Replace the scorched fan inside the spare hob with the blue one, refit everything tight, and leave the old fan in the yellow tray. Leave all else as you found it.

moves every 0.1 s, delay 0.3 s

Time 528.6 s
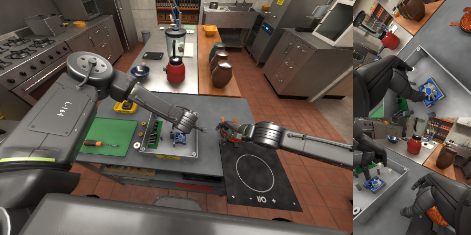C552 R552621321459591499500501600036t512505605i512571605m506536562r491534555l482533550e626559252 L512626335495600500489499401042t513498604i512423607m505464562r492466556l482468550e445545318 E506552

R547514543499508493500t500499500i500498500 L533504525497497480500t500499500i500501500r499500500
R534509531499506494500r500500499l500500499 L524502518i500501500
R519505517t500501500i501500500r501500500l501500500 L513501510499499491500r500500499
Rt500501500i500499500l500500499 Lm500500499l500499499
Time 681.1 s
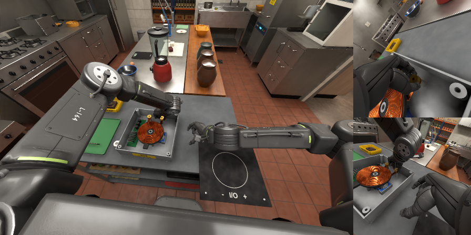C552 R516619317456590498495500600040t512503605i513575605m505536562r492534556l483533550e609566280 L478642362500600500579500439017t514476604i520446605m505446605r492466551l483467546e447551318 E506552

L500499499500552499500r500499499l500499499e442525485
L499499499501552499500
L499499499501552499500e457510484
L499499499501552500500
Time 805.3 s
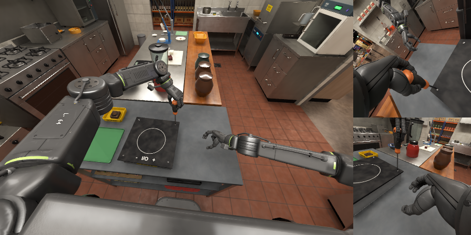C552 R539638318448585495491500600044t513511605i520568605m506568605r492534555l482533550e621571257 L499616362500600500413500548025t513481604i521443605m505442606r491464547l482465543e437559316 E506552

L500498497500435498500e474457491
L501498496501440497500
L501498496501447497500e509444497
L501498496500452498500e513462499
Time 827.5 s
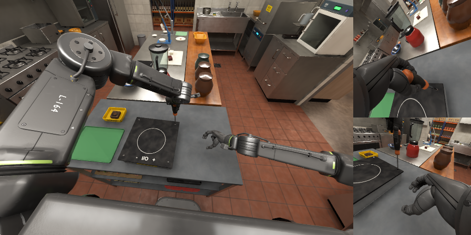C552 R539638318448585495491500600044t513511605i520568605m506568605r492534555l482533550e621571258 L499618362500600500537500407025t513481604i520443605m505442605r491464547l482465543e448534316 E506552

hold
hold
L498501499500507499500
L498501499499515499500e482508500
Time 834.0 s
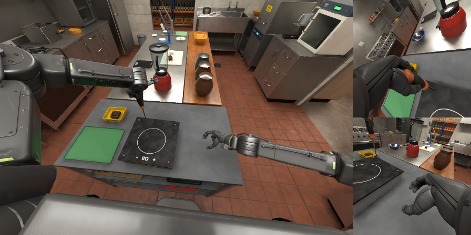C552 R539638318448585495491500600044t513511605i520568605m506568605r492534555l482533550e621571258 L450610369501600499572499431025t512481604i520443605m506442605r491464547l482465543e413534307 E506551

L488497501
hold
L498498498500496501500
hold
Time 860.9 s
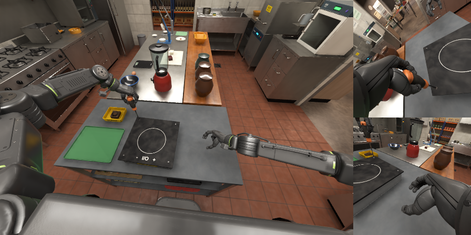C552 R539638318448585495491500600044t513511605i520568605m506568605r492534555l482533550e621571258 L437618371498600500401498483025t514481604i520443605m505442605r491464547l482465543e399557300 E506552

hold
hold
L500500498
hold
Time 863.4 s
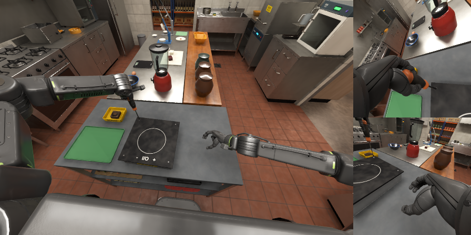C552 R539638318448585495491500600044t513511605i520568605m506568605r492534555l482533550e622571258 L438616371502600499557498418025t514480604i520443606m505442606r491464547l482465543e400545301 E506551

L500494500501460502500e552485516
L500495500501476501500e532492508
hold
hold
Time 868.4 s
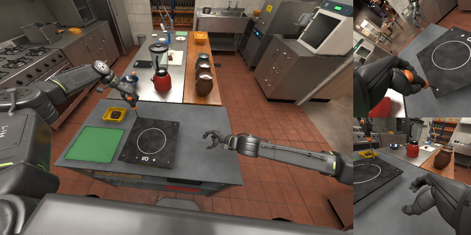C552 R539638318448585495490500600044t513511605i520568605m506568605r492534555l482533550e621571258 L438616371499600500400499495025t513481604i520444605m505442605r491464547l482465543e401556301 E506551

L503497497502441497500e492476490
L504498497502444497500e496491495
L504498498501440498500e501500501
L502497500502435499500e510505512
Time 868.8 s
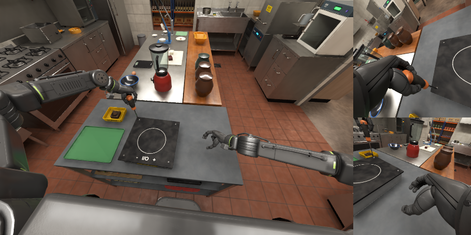C552 R539638318448585495491500600044t513511605i520568605m506568605r492534555l482533550e622571258 L437616371497600499429497430025t513481604i520444605m505442605r491464547l482465543e391549292 E506552

L500496502503430500500
L500496502503427501500e531499531
L500498501502425501500e543491538
L501498500501425502500e555481542
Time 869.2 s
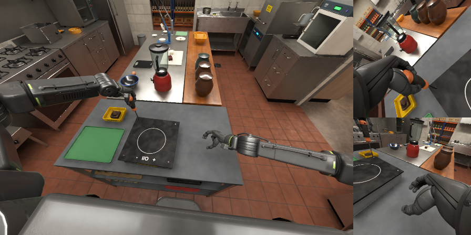C552 R539638318448585495491500600044t513511605i520568605m506568605r492534555l482533550e622571258 L438616370500600497485497401025t513481604i520444605m505442605r491464547l482465543e390547292 E506552

L500498499501425502500e567473543
L500497499500426503500e577467539
L499496499500435503500e576469531
L499494499501447502500e565477522
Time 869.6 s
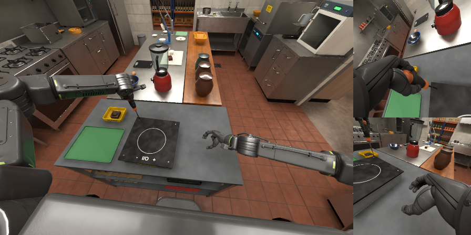C552 R539638318448585495491500600044t513511605i520568605m506568605r492534555l482533550e622571258 L438616371502600498561498421025t513481604i520444605m505442605r491464547l482465543e401545302 E506552

L500494500501465501500e545487513
hold
hold
hold
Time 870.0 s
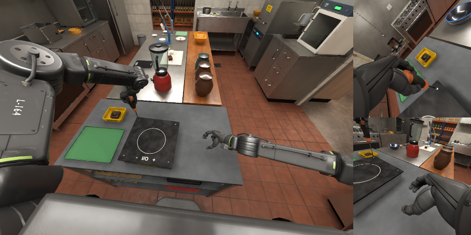C552 R539638318448585495491500600044t513511605i520568605m506568605r492534555l482533550e621571258 L438617370501600499598499482025t513481604i520444605m505442605r491464547l482465543e422535312 E506551

L499499498500499501500
hold
hold
L501500498
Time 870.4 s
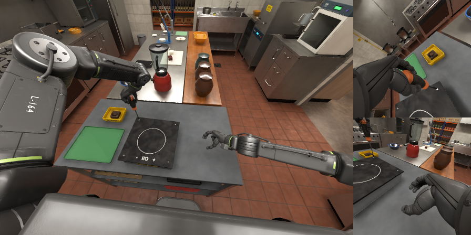C552 R539638318448585495491500600044t513511605i520568605m506568605r492534555l482533550e621571258 L438615371501600500600499498025t513481604i520444605m505442605r491464547l482465543e429533313 E506551

L502500498
L502501498
L501502498
L500503499
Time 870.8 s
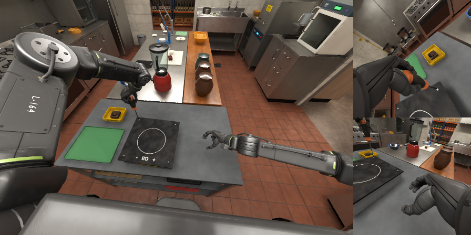C552 R539638318448585495491500600044t513511605i520568605m506568605r492534555l482533550e621571258 L438616371500600500600500498025t513481604i520444605m505442605r491464547l482465543e429533313 E506551

L499505499i499509498
L499505499500504500500
L499504498500510500500
L499501498501521500500
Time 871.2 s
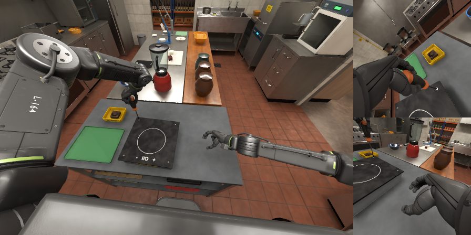C552 R539638318448585495491500600044t513511605i520568605m506568605r492534555l482533550e621571258 L438616371500600500600500498025t513481604i520444605m505442605r491464547l482465543e429534313 E506552

L498501498500532499500
L497501499500544499500e466495487
L497501499500553499500e450505481
L498501499500559499500e439518475
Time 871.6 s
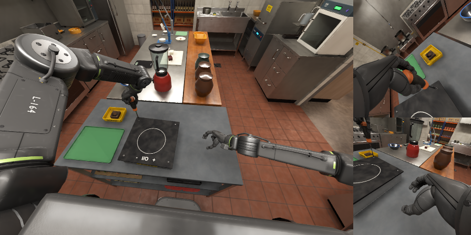C552 R539638318448585495491500600044t513511605i520568605m506568605r492534555l482533550e621571258 L438618371499600500599501489025t513481604i520443605m505442605r491464547l482465543e428533313 E506551

L498501499500562499500e434529469
L499501499501563500500e437535465
L498500499501562500500e445534464
L497500499502562500500e455531466
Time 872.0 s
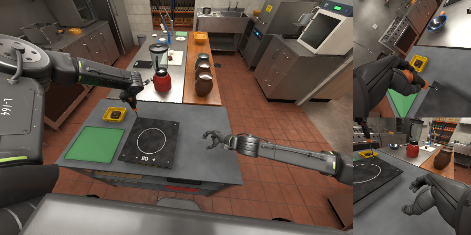C552 R539638318448585495491500600044t513511605i520568605m506568605r492534555l482533550e621571258 L438618371500600499580499440025t513481604i520443605m505442605r491464547l482465543e414533308 E506551

L497501499501562499500
L497501499501560499500
L497501499501557499500
L498501501502555499500
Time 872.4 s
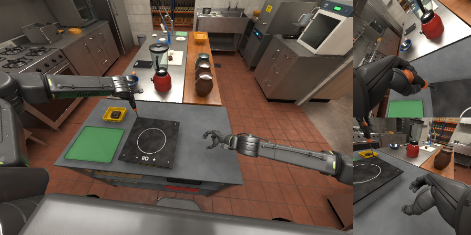C552 R539638318448585495491500600044t513511605i520568605m506568605r492534555l482533550e621571259 L438618371500600498524498403025t513481604i520443605m505442605r491464547l482465543e396543297 E506552

L498500502502554499500e498521500
L498500502502555499500
L499500501501558498500
L500500499501561498500
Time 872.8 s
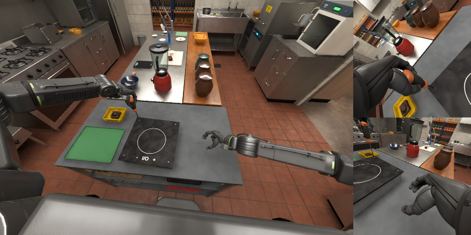C552 R539638319448585495491500600044t513511605i520568605m506568605r492534555l482533550e621571259 L438618371499600498460498408025t513481604i520443605m505443605r491464547l482465543e390546292 E506551

L501500499500563497500
L502500498500560497500e541514536
L503500498500555497500
L503500498500544498500
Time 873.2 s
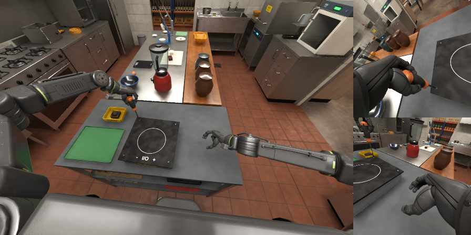C552 R539638318448585495491500600044t513511605i520568605m506568605r492534555l482533550e621571259 L437618371497600499414497448025t513481604i520443605m505443605r491464547l482465543e393554294 E506552

L502500498500528499500
hold
hold
hold
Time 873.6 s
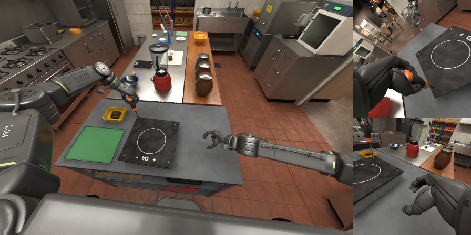C552 R539638318448585495491500600044t513511605i520568605m506568605r492534555l482533550e621571258 L437618371500600500400500507025t513481604i520443605m505442605r491464547l482465543e405558304 E506551

hold
L500500498
L500498498500499500500
L500494498500498500500
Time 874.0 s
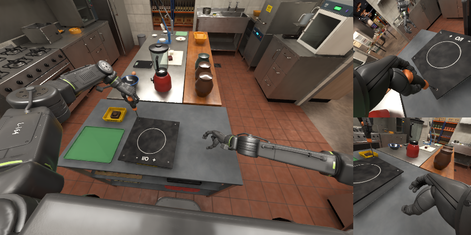C552 R539638318448585495491500600044t513511605i520568605m506568605r492534555l482533550e621571258 L438618371500600500402500519025t513481604i520443606m505442605r491464547l482465543e408559306 E506551

L500492498500492500500
L500493499500481499500
L500495498500467499500e471492481
L500497498500450500500e461487469
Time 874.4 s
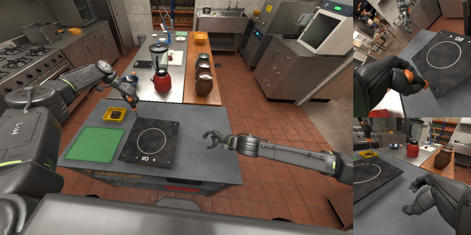C552 R539638318448585495491500600044t513511605i520568605m506568605r492534555l482533550e621571258 L438617371500600500402500518025t513481604i520443606m505442605r491464547l482465543e408558306 E506552

L500498497500439500500
L501498497501434499500
L502498497501435498500e478472476
L503498498502438498500e488472486
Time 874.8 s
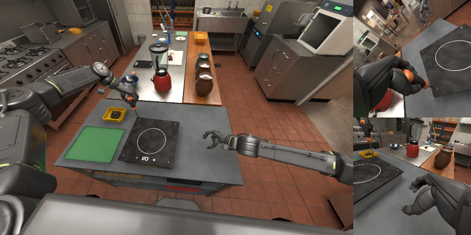C552 R539638318448585495491500600044t513511605i520568605m506568605r492534555l482533550e621571258 L437616371498600499402498480025t513481604i520443606m505442605r491464547l482465543e400556300 E506552

L504498497502442498500e493482491
L504498497501442498500e499495499
L503497499502438498500
L501497501503433499500
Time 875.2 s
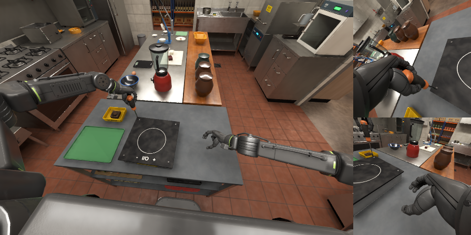C552 R539638318448585495491500600044t513511605i520568605m506568605r492534555l482533550e622571258 L437616371498600498440497420025t513481604i520443606m505442605r491464547l482465543e391548292 E506552

L500496502503429500500
L501497502503427501500e535496533
L501497501502425501500e548486540
L501498500501425502500e559477542
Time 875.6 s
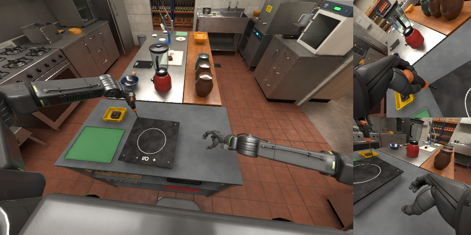C552 R539638318448585495491500600044t513511605i520568605m506568605r492534555l482533550e622571258 L438617370500600497503497400025t513481604i520443606m505442605r491464547l482465543e391547292 E506551

L500498499500425502500e571470542
L500497498500429503500e577467536
L499495498500439503500e572471527
L500494499501454502500e559479518
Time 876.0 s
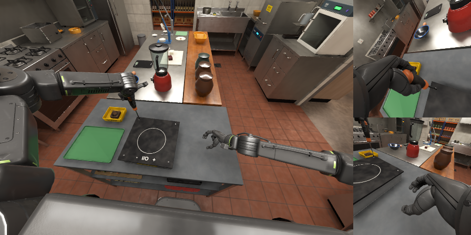C552 R539638318448585495491500600044t513511605i520568605m506568605r492534555l482533550e621571258 L438616371502600499575498434025t513481604i520443606m505442605r491464547l482465543e403544303 E506552

L500494499501472501500
hold
hold
hold
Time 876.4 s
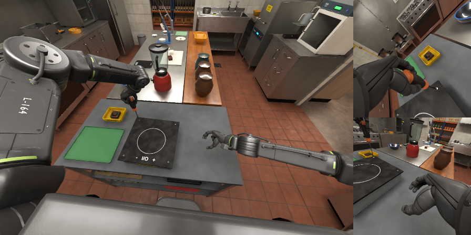C552 R539638318448585495491500600044t513511605i520568605m506568605r492534555l482533550e621571258 L438616370501600500600499491025t513481604i520443606m505442606r491464547l482465543e424535312 E506551

hold
hold
L500499500
L499500501499500501500
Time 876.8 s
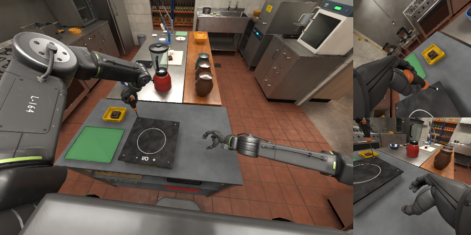C552 R539638318448585495491500600044t513511605i520568605m506568605r492534555l482533550e621571258 L438616370500600500600500498025t513481604i520443606m505442606r491464547l482465543e429533313 E506552

L499501501t501480494m499509497
L499502500
L499503499
L499504499
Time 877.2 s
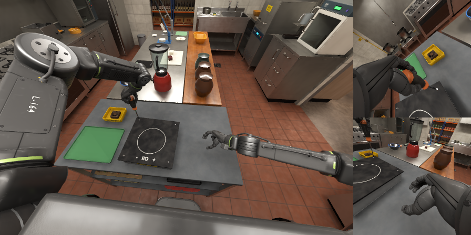C552 R539638318448585495491500600044t513511605i520568605m506568605r492534555l482533550e621571258 L438616371500600500600500498025t513481604i520443606m505442606r491464547l482465543e429533313 E506551

L500504498501504500500
L500503498501510500500
L499502498500521500500
L498501498500532500500
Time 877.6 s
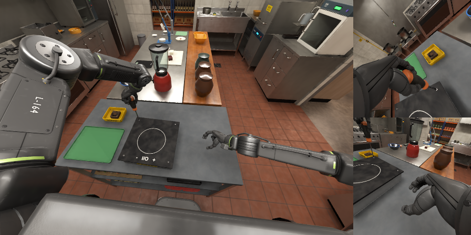C552 R539638318448585495491500600044t513511605i520568605m506568605r492534555l482533550e621571258 L438617371499600499600501498025t513480604i520443606m504442606r491464547l482465543e429535314 E506551

L497501498500544499500e467493487
L498501498500553499500e450505481
L499501498500559499500e439517475
L499501498500561499500e435528470
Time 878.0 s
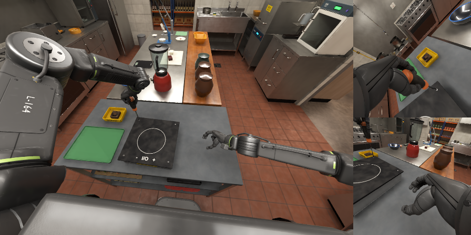C552 R539638318448585495491500600044t513511605i520568605m506568605r492534555l482533550e621571258 L438618371499600500597501474025t513480604i520443606m504442606r491464547l482465543e426533312 E506552

L499501499501562500500e438534466
L498500499501562500500e443538463
L497500499501562500500
L497500499501562500500
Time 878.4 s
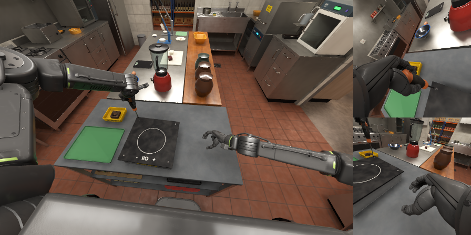C552 R539638318448585495491500600044t513511605i520568605m506568605r492534555l482533550e621571259 L438618371500600499562499422025t513480604i520443606m504442606r491464547l482465543e409535306 E506552

L497501499501560499500e478513479
L498501499501559499500
L498500500501556499500
L498500501502555499500e497523499
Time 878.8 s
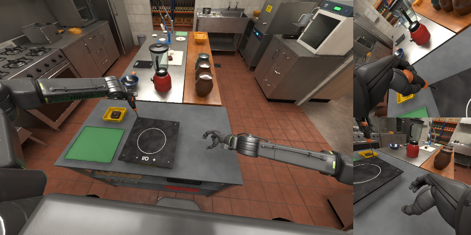C552 R539638318448585495491500600044t513511605i520568605m506568605r492534555l482533550e621571259 L438618371499600498498498400025t513480604i520443606m504442606r491464547l482465543e394544295 E506551

L498500502501555498500
L499500501501558498500t500481494i499510497
L500500499500561497500
L502500499500563497500e534521531
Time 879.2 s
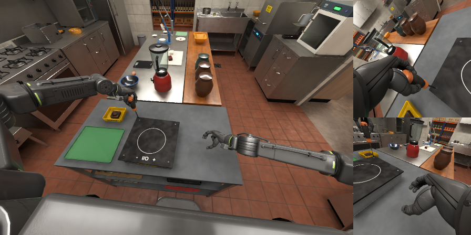C552 R539638319448585495491500600044t513511605i520568605m506568605r492534555l482533550e621571259 L437618371498600499440498420025t513480604i520443606m504442605r491464547l482465543e390548292 E506551

L503500498500560497500
L503500498500555497500
L502500498500542498500e542506529
L502500497499526499500
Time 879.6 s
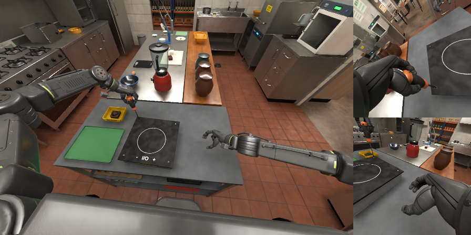C552 R539637318448585495491500600044t513511605i520568605m506568605r492534555l482533550e622571259 L437617372498600500404498473025t512481604i520444605m504442605r491464547l482465543e395556297 E506552

hold
hold
hold
hold
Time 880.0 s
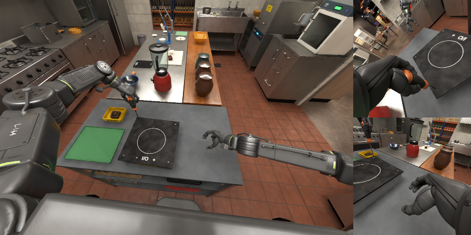C552 R539638318448585495491500600044t513511605i520568605m506568605r492534555l482533550e621571258 L437618371500600500401500517025t512481604i521444605m504442605r491464547l482465543e407559305 E506551

L500500499
hold
hold
L500496498500498500500
L500492498500495500500
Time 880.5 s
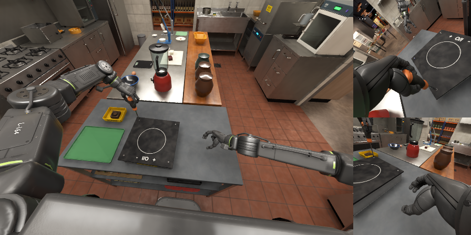C552 R539638318448585495491500600044t513511605i520568605m506568605r492534555l482533550e621571258 L438618371500600500402500519025t512481604i521444605m504442605r491464547l482465543e409559307 E506552

L500492498501486499500
L500493498501474500500t503480494m501509497
L500496498500457500500e464488473
L500498498500443500500
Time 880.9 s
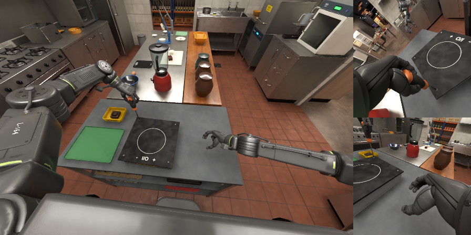C552 R539638318448585495491500600044t513511605i520568605m506568605r492534555l482533550e621571258 L437617371500600500401500517025t512481604i521444605m504442606r491464547l482465543e408558306 E506552

L500499498500435500500
L501499497501434499500
L502498497502437498500e483472481
L504497497502441498500e491478489
